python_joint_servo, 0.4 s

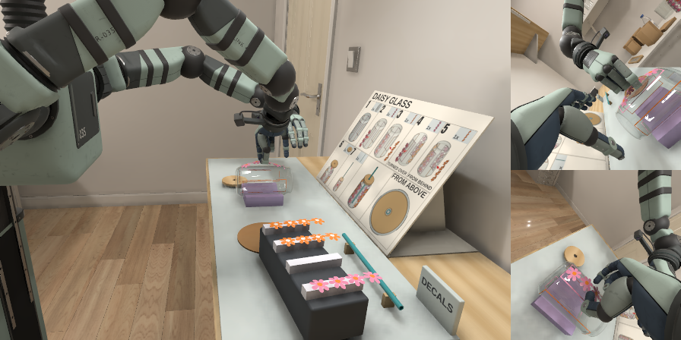R joints 130 -14 14 81 -39 -28 -46, 490 89 104, -1 1 -100, 0 100 1, 9, tips 14 23 91, 15 54 92, 6 37 54, -9 36 48. L joints 105 36 44 66 -29 -61 -79, 570 124 127, 0 -50 -86, 0 86 -50, 81, tips 13 10 103, 18 -89 104, 3 -89 105, -11 -90 102. Torso joints 699. Base. Camera 342 -687 356, 16 93 -32, 99 -16 3
right.servo_j([2.276, -0.245, 0.246, 1.415, -0.672, -0.487, -0.797])
right.gripper.move(0.009)
right.move_thumb(0.014, 0.023, 0.091)
right.move_index(0.015, 0.054, 0.092)
right.move_middle(0.006, 0.037, 0.054)
right.move_ring(-0.009, 0.036, 0.048)
left.servo_j([1.830, 0.633, 0.762, 1.160, -0.502, -1.059, -1.374])
left.gripper.move(0.081)
left.move_thumb(0.013, 0.010, 0.103)
left.move_index(0.018, -0.089, 0.104)
left.move_middle(0.003, -0.089, 0.105)
left.move_ring(-0.011, -0.090, 0.102)
torso.move(0.699)
base.move(0.000, 0.000, 0.000)

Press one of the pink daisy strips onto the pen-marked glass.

right.servo_j([2.268, -0.242, 0.255, 1.419, -0.657, -0.480, -0.811])
right.gripper.move(0.000)
right.move_thumb(0.015, 0.025, 0.089)
right.move_index(0.016, 0.049, 0.090)
